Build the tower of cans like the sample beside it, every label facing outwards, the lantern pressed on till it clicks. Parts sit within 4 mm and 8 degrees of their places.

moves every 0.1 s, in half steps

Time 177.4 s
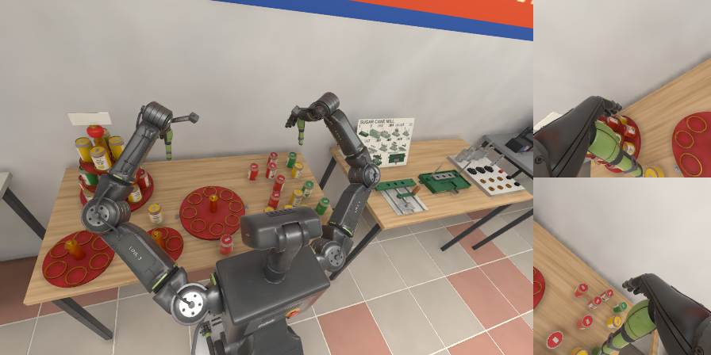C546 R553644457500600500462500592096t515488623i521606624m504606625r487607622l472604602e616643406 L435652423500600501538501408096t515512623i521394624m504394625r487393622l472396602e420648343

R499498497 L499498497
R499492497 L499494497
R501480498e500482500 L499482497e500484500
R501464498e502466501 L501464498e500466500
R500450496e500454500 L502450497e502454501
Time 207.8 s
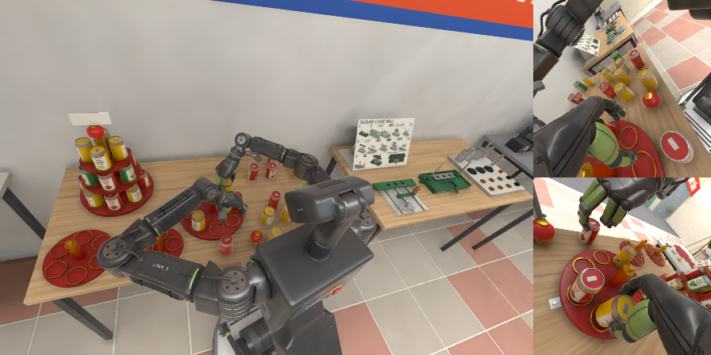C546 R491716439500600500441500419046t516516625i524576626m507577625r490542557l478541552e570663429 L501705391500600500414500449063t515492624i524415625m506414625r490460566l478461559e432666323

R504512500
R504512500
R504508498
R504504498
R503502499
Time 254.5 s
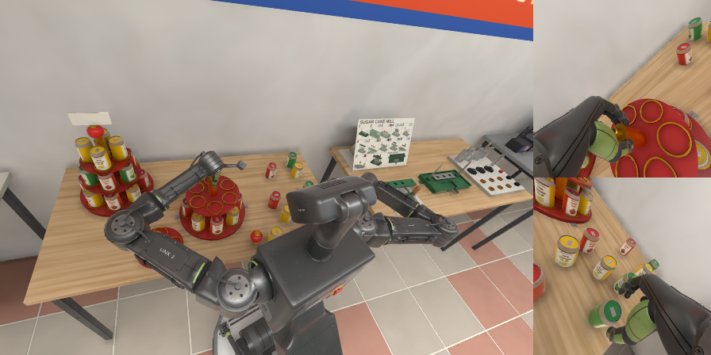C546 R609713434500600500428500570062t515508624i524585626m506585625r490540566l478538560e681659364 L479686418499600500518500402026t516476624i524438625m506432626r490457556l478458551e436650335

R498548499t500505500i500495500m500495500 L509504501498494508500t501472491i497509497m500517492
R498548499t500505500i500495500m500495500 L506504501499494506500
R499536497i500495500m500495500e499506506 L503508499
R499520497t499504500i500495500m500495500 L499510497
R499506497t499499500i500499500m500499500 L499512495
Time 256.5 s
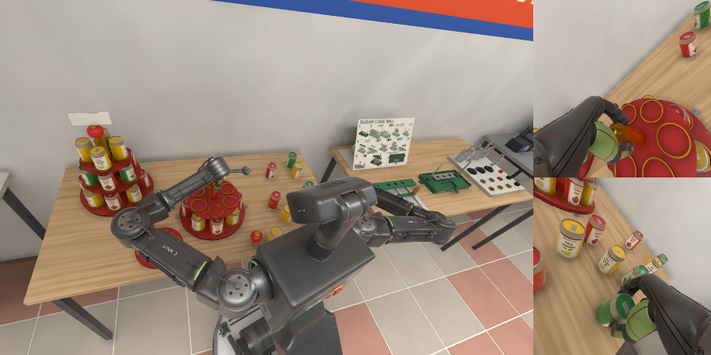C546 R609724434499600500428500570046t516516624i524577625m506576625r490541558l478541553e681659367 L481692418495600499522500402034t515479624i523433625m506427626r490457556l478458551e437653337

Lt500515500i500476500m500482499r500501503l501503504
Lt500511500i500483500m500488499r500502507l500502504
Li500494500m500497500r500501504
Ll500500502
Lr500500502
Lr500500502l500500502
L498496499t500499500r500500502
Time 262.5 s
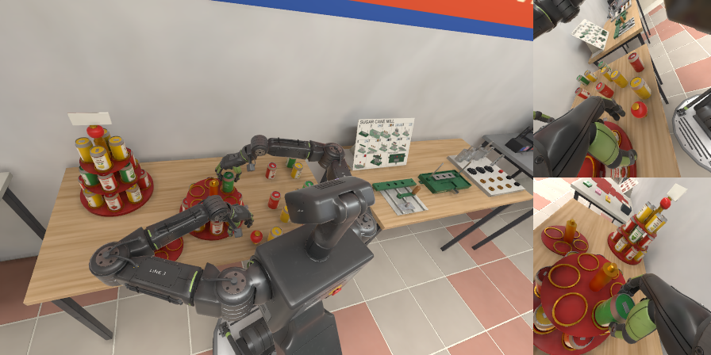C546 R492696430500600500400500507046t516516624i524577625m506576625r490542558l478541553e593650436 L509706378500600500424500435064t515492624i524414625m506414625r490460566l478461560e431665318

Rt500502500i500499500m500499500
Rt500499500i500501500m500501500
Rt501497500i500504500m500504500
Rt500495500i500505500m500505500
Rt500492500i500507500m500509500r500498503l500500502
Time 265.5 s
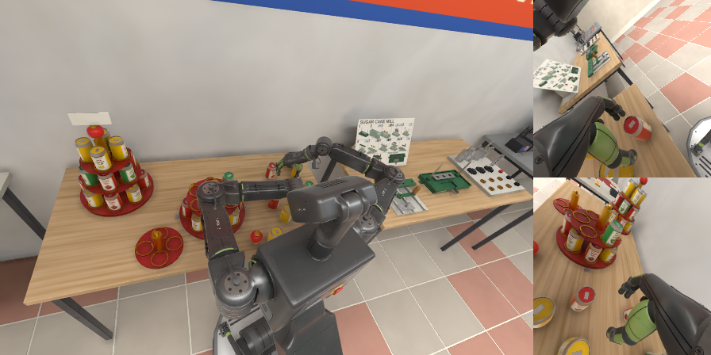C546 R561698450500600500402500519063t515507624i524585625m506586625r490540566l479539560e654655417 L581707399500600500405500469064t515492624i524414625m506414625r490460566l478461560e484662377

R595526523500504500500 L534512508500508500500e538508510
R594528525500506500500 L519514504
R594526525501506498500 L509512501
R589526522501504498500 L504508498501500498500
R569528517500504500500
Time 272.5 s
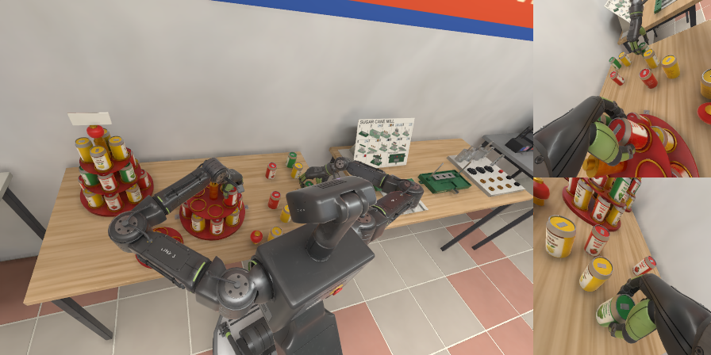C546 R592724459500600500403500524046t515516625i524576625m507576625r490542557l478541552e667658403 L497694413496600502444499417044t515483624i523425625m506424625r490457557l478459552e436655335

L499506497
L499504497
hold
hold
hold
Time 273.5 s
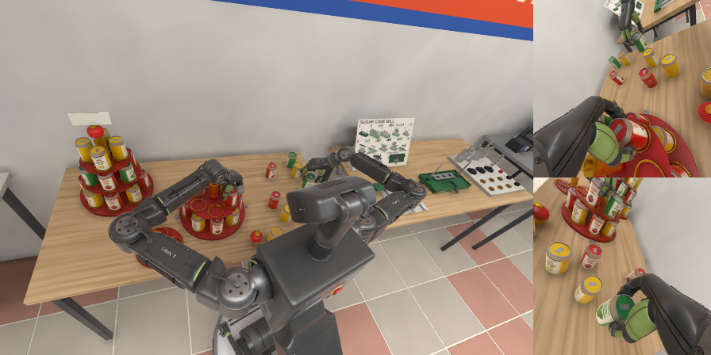C546 R588705456500600500403500524046t515516625i524576625m507576626r490542557l478541552e668656402 L498695413496600502444499417050t515486624i523422625m506420626r490457557l478459552e436655335

R455408474500498500500 L499468497m500492500r500502503
R435428465499498502500 L498452496t500505500r500503504l500502505
R418448454499498502500 L495442493r500501503l500501503
R407458446500498500500e462488545 L489452480r500500502l500500503e502484497
R403460444500498500500t501507499i499496499e455484550 L482468467r500500502l501500502e489482471
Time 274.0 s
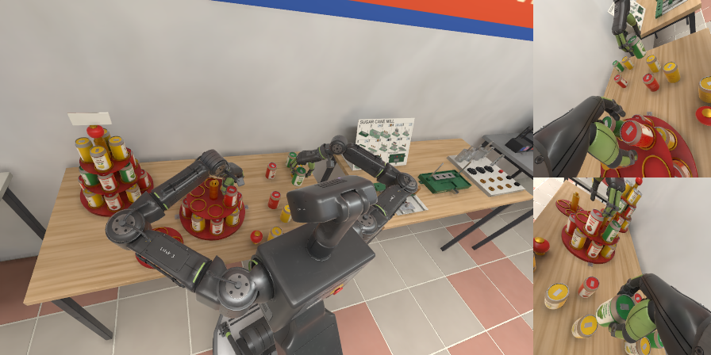C546 R571691447500600500403500523046t515516625i524576625m507576626r490542557l478541552e662655410 L497684411495600502444499417064t515493624i524414625m506414626r490459562l478460556e436651335

R403460444500496500500e443482555 L473484447500502500500r500500502
R405462445e438482554 L465494433499504497500r500500502
R405460445499498502500 L462500427r500500502l500500502
R405462445 L462508427499502497500r500500502
R405460445500498500500 L462514427498502499500r500500502
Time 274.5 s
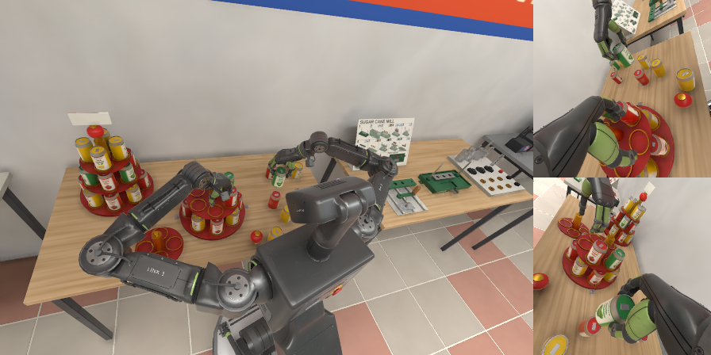C546 R543680431500600500402500520046t516515624i523576625m507576625r490542557l478541552e644649424 L487683393497600502442500419064t515493624i524414625m506414626r490460565l478460559e430652316

R407460446500498500500 L462524430497504498500
R406460447 L463528432l501501500
R407462446499498502500e401462528 L465528433499502497500
R407462446e397456519 L466528432499504497500
R408464447500498500500e394458510 L466528432
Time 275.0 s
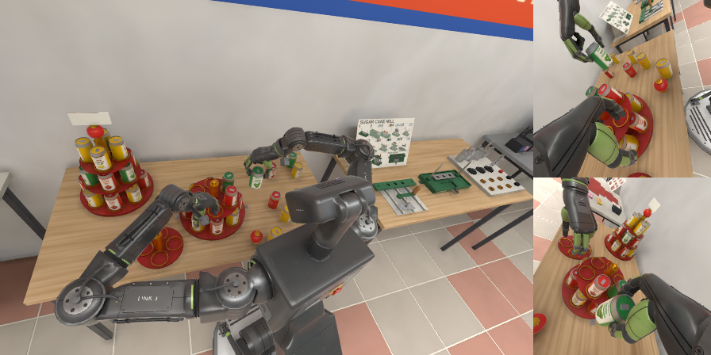C546 R518671417500600500402500519046t516515624i523576625m507576625r490542557l478541552e617640433 L477691375499600501439500421064t515493624i524414625m506414626r490460566l479461560e429656292

R407474446e394466503 L466528432498502499500
R405486445502498501500e392472495 L466528432497502498500
R405494445e393480489 L467528434498504499500
R408498447499498502500e397484482 L468528435
R420510454499498502500 L473528443498502499500
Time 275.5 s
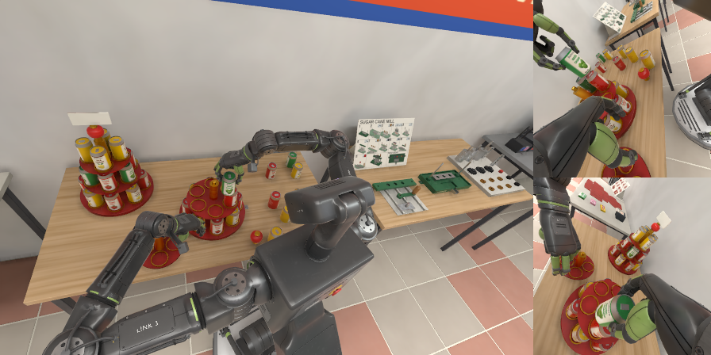C546 R492669403501600500401501517046t516515624i523576625m507576625r490542557l478541552e588632432 L467700357500600500438500422064t515493624i524414625m506414626r490460566l479461560e435656269

R439526465 L479528453498502499500
R462560478501498503500 L486524469500502500500
R478586487 L494520483
R491584492500498500500 L500514493
R496562495e489526503 L500508496
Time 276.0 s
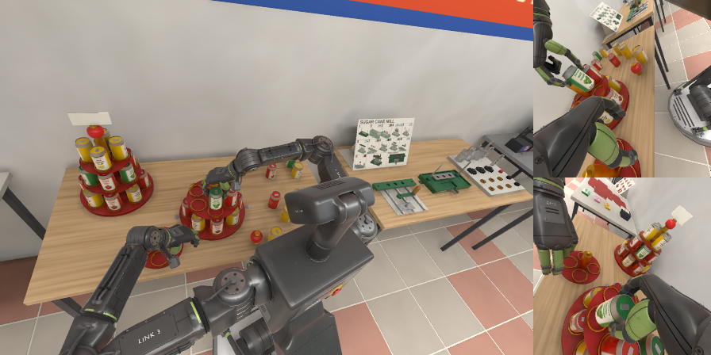C546 R483687398500600500401500515046t516515624i523576625m507576625r490542557l478541552e577640431 L464705351500600500437500423064t515493624i524414625m506414626r490460566l479461560e440655260

R499540497
R502520497
R503506499 L503498499
hold
hold
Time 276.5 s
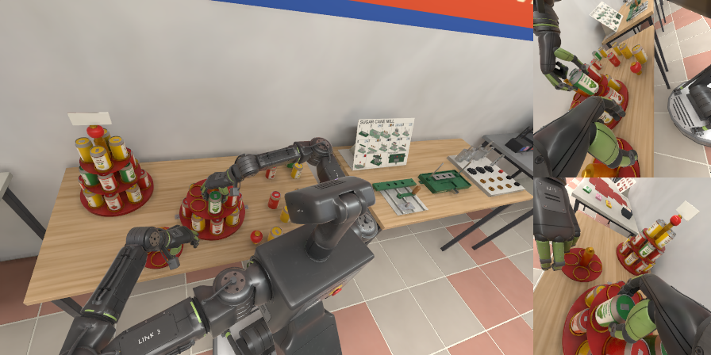C546 R483691398500600500401500515046t516515624i523576625m507576625r490542557l478541552e576642431 L464706351500600500437500423064t515493624i524414625m506414626r490460566l479461560e440655260

R503496499
hold
hold
R505496499 L504498500
R507498500 L506498501
hold
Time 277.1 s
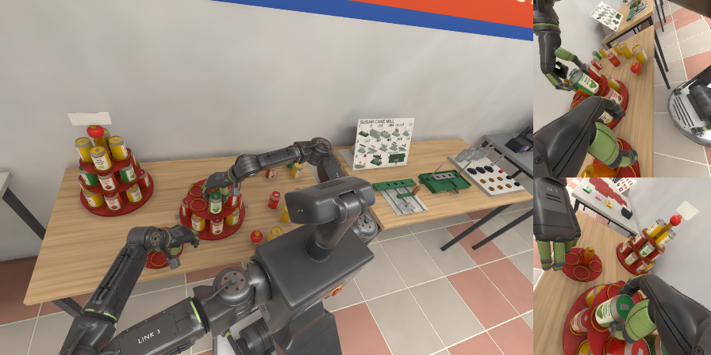C546 R483692398500600500401500515046t516515624i523576625m507576625r490542557l478541552e576642431 L464706351500600500437500423064t515493624i524414625m506414626r490460566l479461560e440655260

L504496500
hold
R503496499
R504498500
R505502503
R507508504
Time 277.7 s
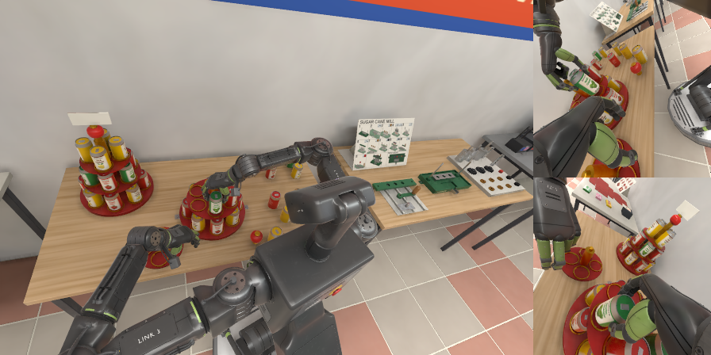C546 R484692398500600500401500515046t516515624i523576625m507576625r490542557l478541552e577643431 L464706351500600500437500423064t515493624i524414625m506414626r490460566l479461560e440655260

R506510501
R505510499
R503508499
R503506499
R503504499
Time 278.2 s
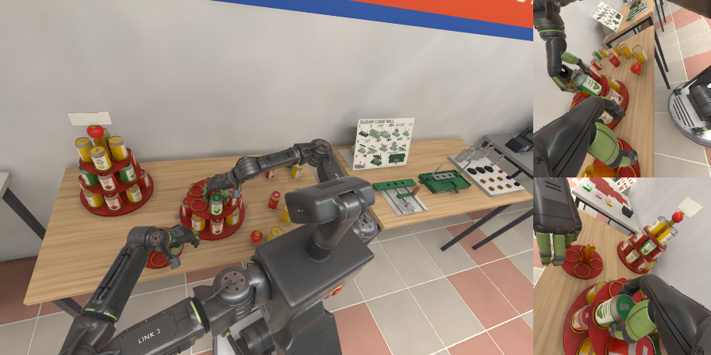C546 R484695398500600500401500515046t516515624i523576625m507576625r490542557l478541552e577645432 L464706351500600500437500423064t515493624i524414625m506414626r490460566l479461560e440655260

hold
hold
hold
R503498499t500503500i500498500m500498500
Rt499500500i500499500m500499500
Rt500498500i500502500m500502500
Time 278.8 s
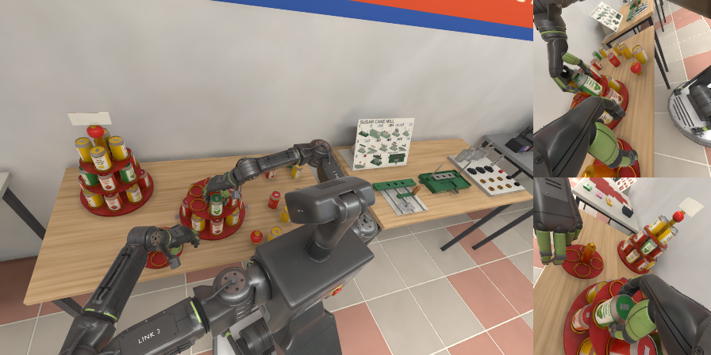C546 R484696398500600500401500515047t515515625i523576625m507576626r490542557l478541552e577645432 L464706351500600500437500423064t515493624i524414625m506414626r490460566l479461560e440655260

Rt500496500i500504500m500505500
Rt500492500i500509500m500510500r500500502l500500502
Ri500508500l501498503
Rt500496500m500505500r500498506l500499503
Rr500499504l501498504
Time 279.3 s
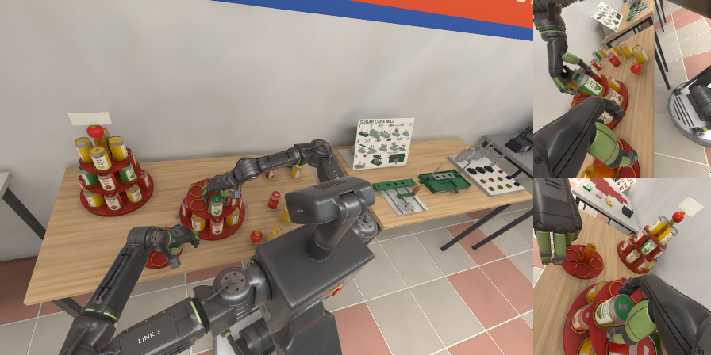C546 R484696398500600500401500515064t515507625i523585625m507586626r490542560l479540555e577645432 L464706351500600500437500423064t515493624i524414625m506414626r490460566l479461560e440655260

Rt500501500r499500504l501498503
Rr500500502l501499503
R503484499r500500502l500500502
R503462499r500500502
R507442504500496500500r500500502
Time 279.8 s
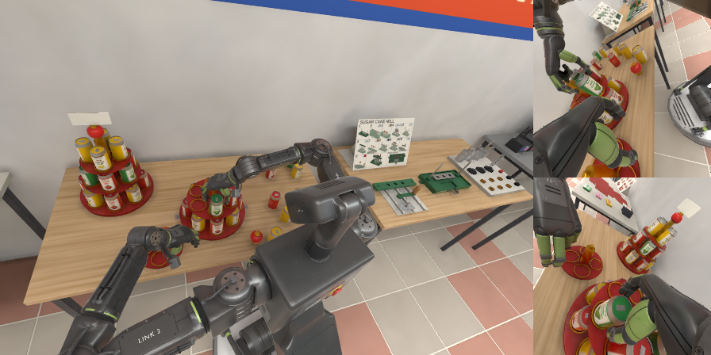C546 R484692398500600500401500515063t515508625i523586625m507586626r490541565l479539559e577643431 L464706351500600500437500423064t515493624i524414625m506414626r490460566l479461560e440655260

R515430514500492500500r500499501
R528434535500490500500r500499501
R545452561499488502500e557490513
R559474578499484502500e578506517
R564492586500484500500
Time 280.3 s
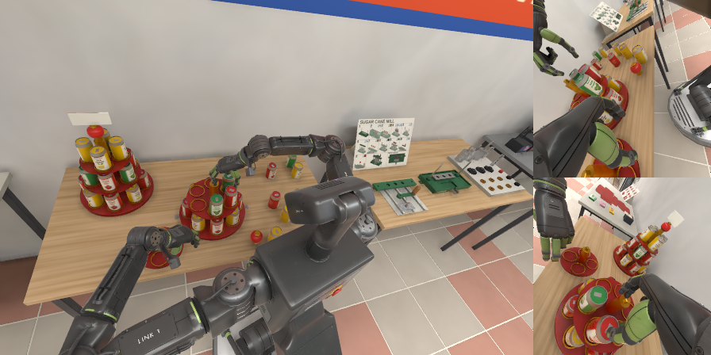C546 R493679410500600500400500505063t515508625i523586625m507586626r490540566l479539559e590640434 L464706351500600500437500423064t515493624i524414625m506414626r490460566l479461560e440655260

R565508587500484500500
R564514586500484500500
R564516586502484501500
R563518583502484501500
R563524583500484500500e547524499
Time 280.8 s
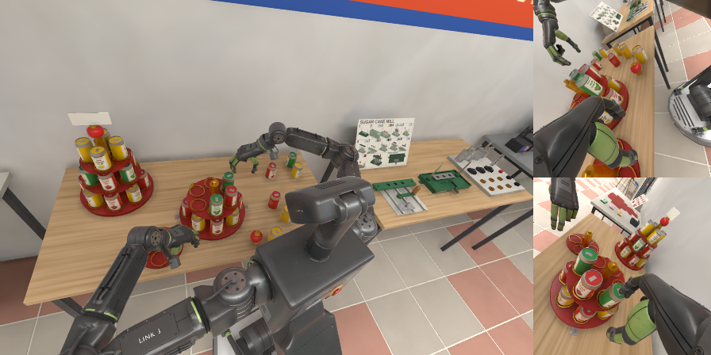C546 R509683434499600500400499490063t515508625i523586625m507586626r490540566l479539559e607649436 L464706351500600500437500423064t515493624i524414625m506414626r490460566l479461560e440655260

R562532580501484498500
R560536579503484499500
R560540579500484500500
R559542581500484500500
R560542579502484501500
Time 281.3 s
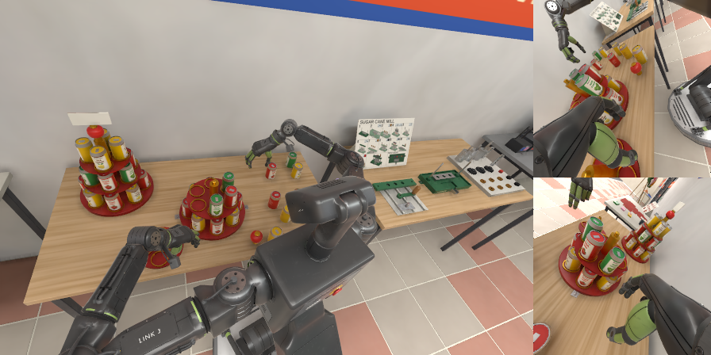C546 R523692453500600499403500477063t515508625i523586625m507586626r490540566l479539559e615657435 L464706351500600500437500423064t515493624i524414625m506414626r490460566l479461560e440655260

R560540576503484499500
R560540579503484499500e489512503
R559542578500484500500e480508502
R557542577500484500500
R548538565503486499500
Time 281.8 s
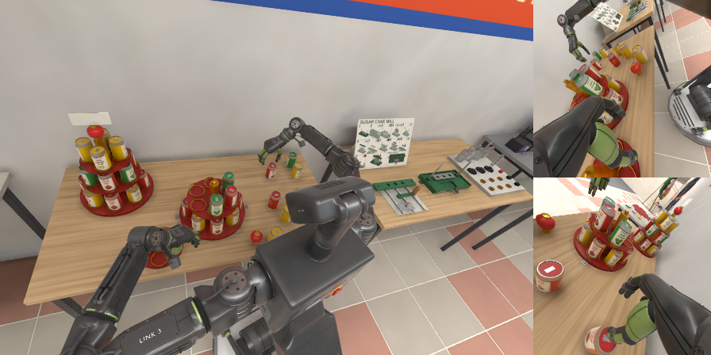C546 R540704477500600499408499462063t515508625i523586625m507586626r490540566l479539559e612661436 L464706351500600500437500423064t515493624i524414625m506414626r490460566l479461560e440655260

R535536543503490499500
R521528524503494499500
R512520512
R506510506
R503502502500500500500
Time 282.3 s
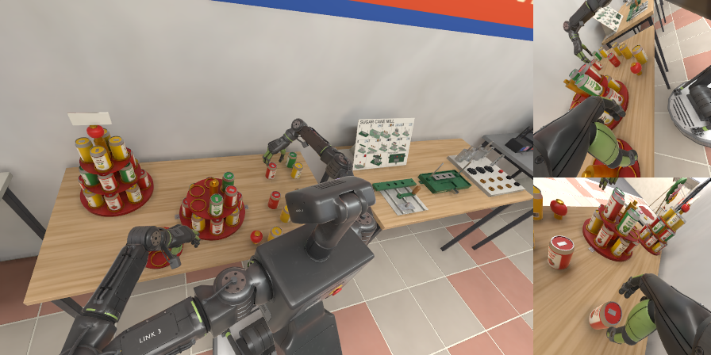C546 R545712484500600500410500457063t515508625i523586625m507586626r490540566l479539559e606664436 L464706351500600500437500423064t515493624i524414625m506414626r490460566l479461560e440655260

hold
hold
R502518501t500504500i500495500m500495500
R502538501
R502548501t500504500i500495500m500495500
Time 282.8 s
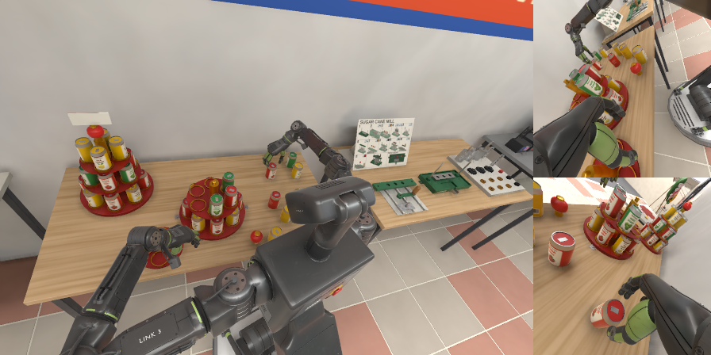C546 R545716485500600500410500457058t515510625i523582625m507583626r490540566l479539559e605666436 L464706351500600500437500423064t515493624i524414625m506414626r490460566l479461560e440655260

R500546500t500504499i500495500m500494499
R501536498t500504499i500495500m500494499
R501522498t500504500i500495500m500494500
Rt500504500i500495500m500501500
R503502499t500502500i500499500m500499500
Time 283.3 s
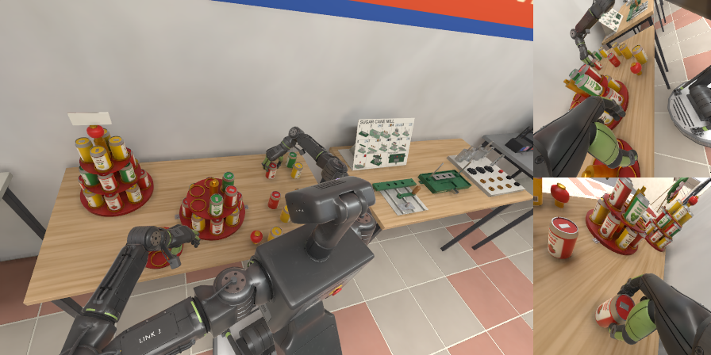C546 R545724485500600500410500457048t515514624i524577625m507577626r490540566l479539559e603670435 L464706351500600500437500423064t515493624i524414625m506414626r490460566l479461560e440655260

Rt500507500i500498500m500498499r500500498l500500499
Rm500496499r500500497l501500497
Rt500508499i500496499m500496499
Ri500495499m500495499r500500497
Rr500500497l500500498
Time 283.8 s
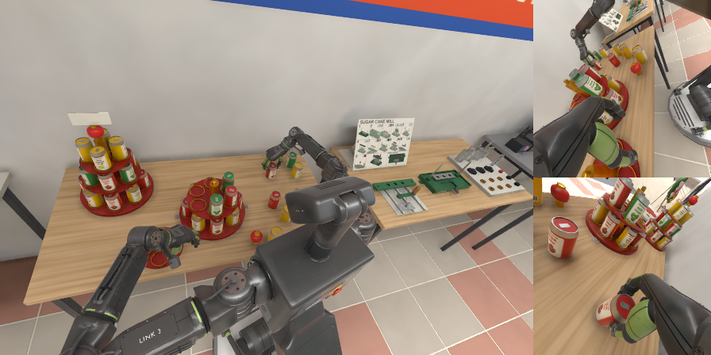C546 R545724485500600500410500457046t515516624i524577625m507577625r490540563l479539557e603670435 L464706351500600500437500423064t515493624i524414625m506414626r490460566l479461560e440655260

Rl500500498
Rt501506500i499496500r500500497l500501498
hold
hold
Rr500501498l500501498
R501494498
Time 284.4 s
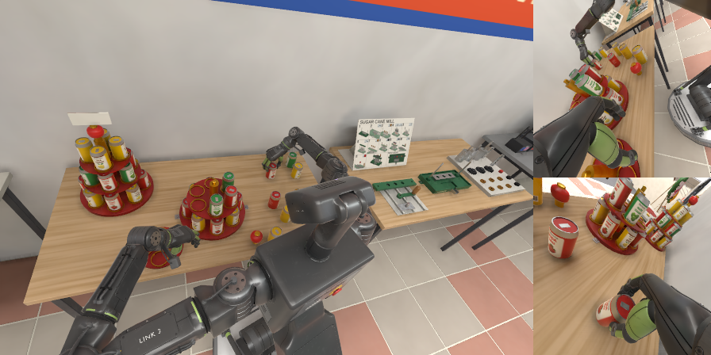C546 R545724485500600500410500457045t515516624i523576625m507576625r490540559l479540554e603670435 L464706351500600500437500423064t515493624i524414625m506414626r490460566l479461560e440655260

R499474495500502500500
R493450489500506500500t501507499m499497500r499501499
R472430472500514500500e539468500
R454422452500522500500
R444422437500528500500
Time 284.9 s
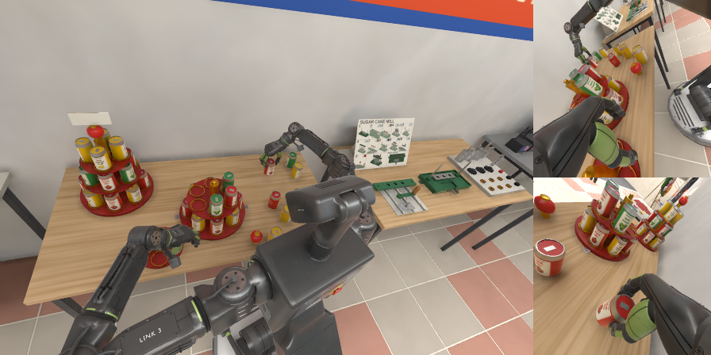C546 R539711479501600500406501466045t516516624i523576625m506576625r490541557l478541552e611664436 L464706351500600500437500423064t515493624i524414625m506414626r490460566l479461560e440655260

R440424435499528502500
R438424436499528502500
R438426436499528502500
R439426434499528502500e492456502 Le501500503
R439426434497528501500
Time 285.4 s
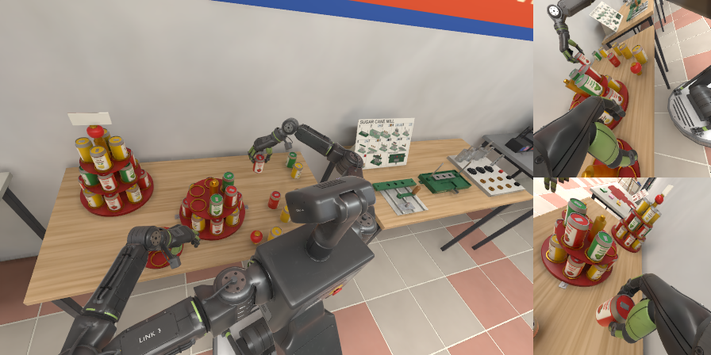C546 R523692462500600500400500491044t516516624i523576625m506576626r490541557l478541552e614655436 L464706351500600500437500423064t515493624i524414625m506414626r490460566l479461560e440655260

R439426434498528499500
R439426434500528500500
R440426435499528502500
R440428435499528502500e450442494
R436436431497530501500
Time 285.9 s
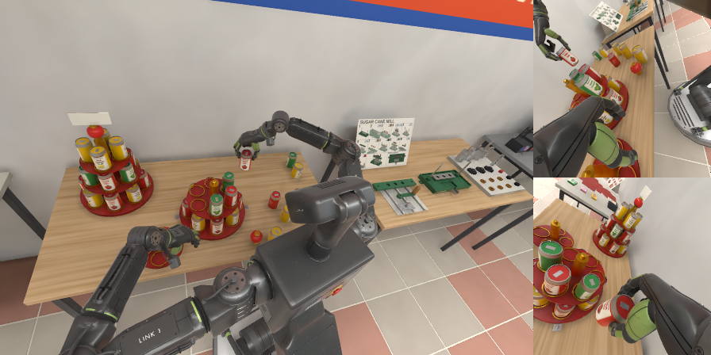C546 R506674445500600500401500517044t516516624i523576625m506576626r490541557l478541552e604642435 L464706351500600500437500423064t515493624i524414625m506414626r490460566l479461560e440655260

R432448426498530499500
R427464423500528500500
R424472419500528500500
R424482419499528502500e413454466
R426488420499528502500t499507499m501497499r500501500
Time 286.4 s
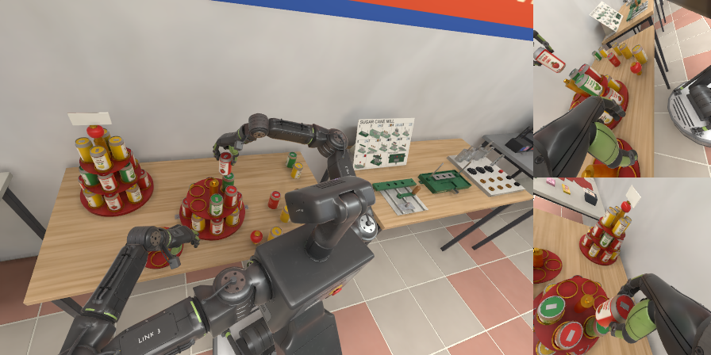C546 R486665424500600500409500543044t516516624i523576625m506576626r490541557l478541552e583629429 L464706351500600500437500423064t515493624i524414625m506414626r490460566l479461560e440655260

R426494420500528500500
R429502424500528500500
R444526437500528500500
R462552455499526502500
R473580471499526502500
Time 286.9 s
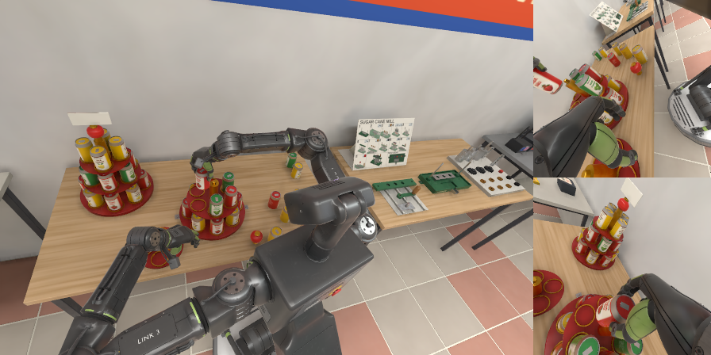C546 R470669407501600500422500562044t515517624i523576625m507576625r490542558l478541552e562626418 L464706351500600500437500423064t515493624i524414625m506414626r490460566l479461560e440655260

R481594477500526500500e450552487
R488586484500520500500e456568495
R494564490500514500500e472560500
R500538496
R502518497t501506499
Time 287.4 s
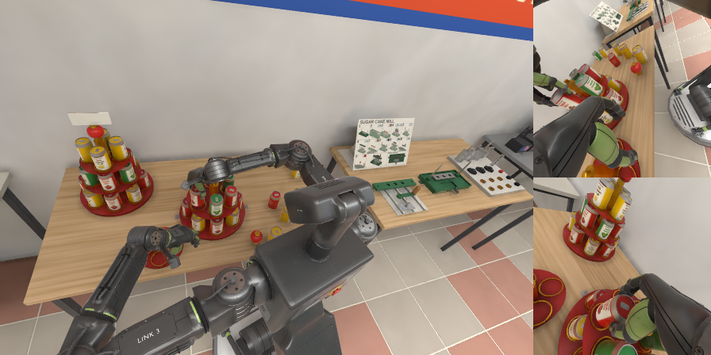C546 R465690403500600500434500575044t514517624i523576625m507576625r490542558l478541552e553639417 L464706351500600500437500423064t515493624i524414625m506414626r490460566l479461560e440655260

R504506498
L503498499
hold
hold
R504500500
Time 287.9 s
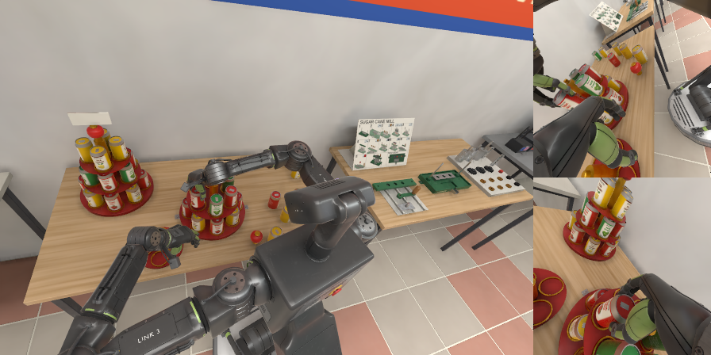C546 R465692403500600500434500575045t515516624i523576625m507576625r490542558l478541552e553640417 L464706351500600500437500423064t515493624i524414625m506414626r490460566l479461560e440655260

R504506500500502500500
R504510500
R504510500e495522501
R504508500e496524502
R503508499t502507499e497520501
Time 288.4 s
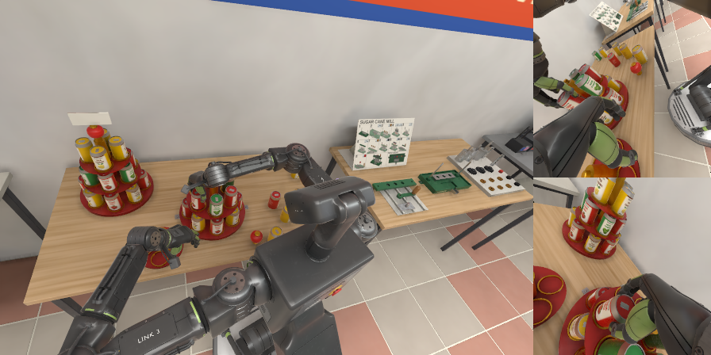C546 R465695403500600500435501576045t515516624i523576625m507576625r490542558l478541552e553643418 L464706351500600500437500423064t515493624i524414625m506414626r490460566l479461560e440655260

R503504499e494516499
R503502499e498506499
R503498499e497500498
hold
hold
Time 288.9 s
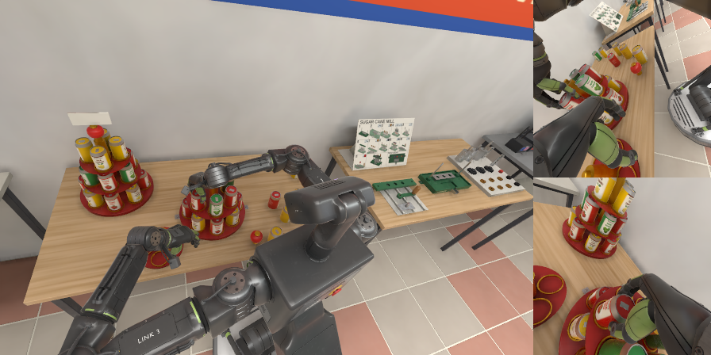C546 R465696403500600500435500576044t516517624i523576625m507576625r490542558l478541552e552645418 L464706351500600500437500423064t515493624i524414625m506414626r490460566l479461560e440655260

hold
R503498499t500505500i500497500m500498500
Rt500502500i500499500m500499500
Rt500499500i500501500m500501500
Rt500497500i500503500m500503500
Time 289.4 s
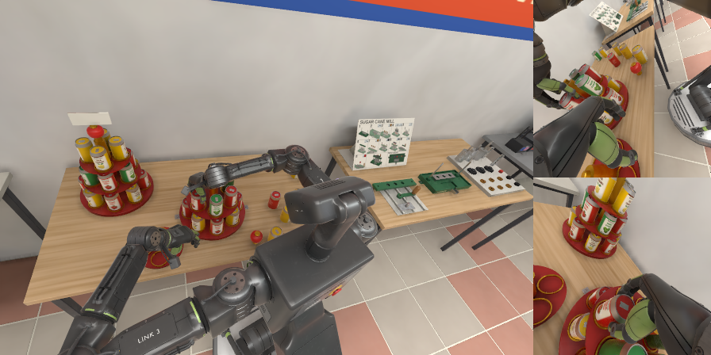C546 R465696403500600500435500576047t516515624i524577626m507577626r490542558l478541552e552645418 L464706351500600500437500423064t515493624i524414625m506414626r490460566l479461560e440655260

Rt500495500i500505500m500505500
Rt500491500i500509500m500509500r500498503l500499503
Rt499493500r500497504
Rt499497500r500499506
Rr500500505l500500502
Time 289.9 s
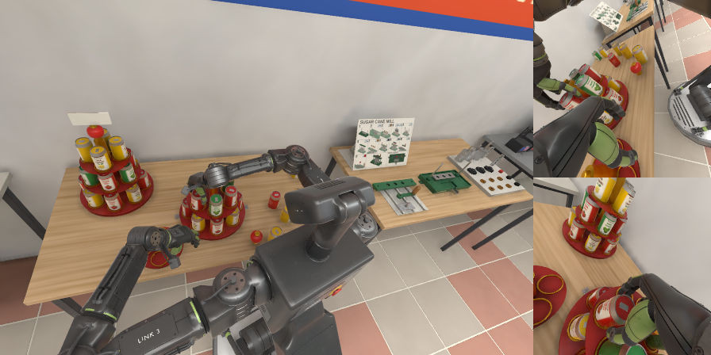C546 R465696403500600500435500576064t515507624i524586626m507586625r490540562l478540555e552645418 L464706351500600500437500423064t515493624i524414625m506414626r490460566l479461560e440655260

hold
Rr500500502l500500502
Rr500500502
R503494499l501500502 L504496500
R503474499 L511492509
R504452500 L523486520
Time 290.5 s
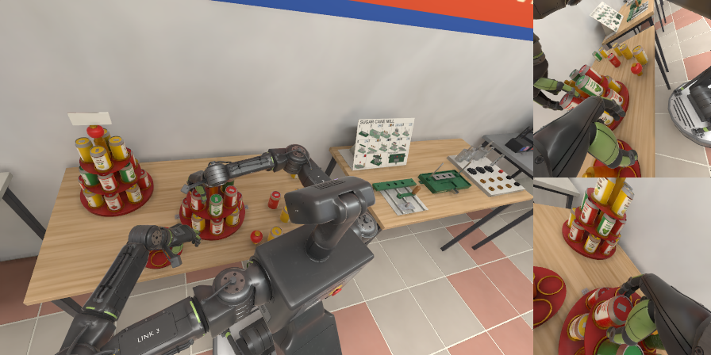C546 R465692403500600500435500576063t515508624i524586626m507586625r490540566l479540558e552644418 L465705352500600500437500423064t515493624i524414625m506414626r490460566l479461560e439655261

R510440506l500500501 L537478536
R522442518500498500500 L549472547500502500500
R544458540500494500500 L555470553
R563482560500494500500l500499501e565494543 L557468554
R574494571500494500500e581498547 L558468555500502500500
